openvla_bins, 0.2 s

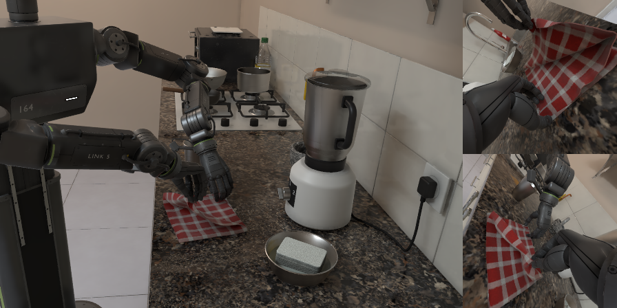R -92 100 973, 26 87 41, 45 -49 75, 0, tips 12 35 105, 19 43 106, 4 40 106, -11 38 102, -23 40 91. L -44 109 1139, 14 87 48, -40 -39 83, 32, tips 13 -17 104, 18 -61 105, 3 -62 105, -11 -62 102, -23 -64 92. Camera 569, 5 -92 -40

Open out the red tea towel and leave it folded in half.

128 128 128 128 128 128 1 128 128 128 128 128 128 128 128 128 128 128 128 128 128 128 128 128 128 128 128 128 104 128 128 128 128 128 128 128 128 128 128 128 128 128 128 128
